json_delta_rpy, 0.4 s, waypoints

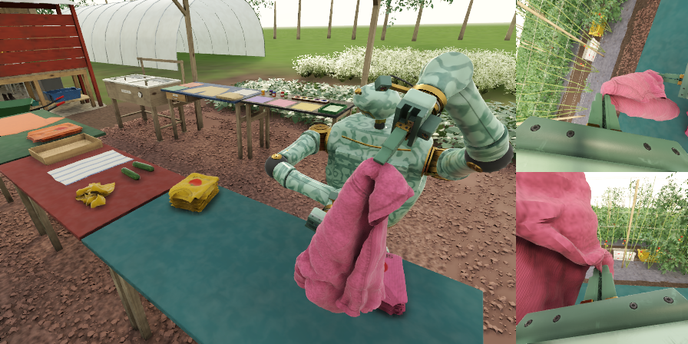R 674 19 271, 99 4 -15, 8 -96 25, 3. L 672 132 565, 74 -24 -62, -66 -10 -74, 2. Base. Camera 1168 218 786, -70 -53 -48, -59 81 -2

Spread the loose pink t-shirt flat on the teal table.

{"right": {"position": {"x": 1.0, "y": -43.1, "z": 19.5}, "rotation": {"roll": -9.5, "pitch": 5.7, "yaw": 2.7}, "grip": 0.04}, "left": {"position": {"x": -0.4, "y": 4.8, "z": -8.9}, "rotation": {"roll": -0.1, "pitch": 1.0, "yaw": 0.0}, "grip": 0.00}, "base": {"forward": 0.9, "left": 1.0, "turn_left": 0.0}}
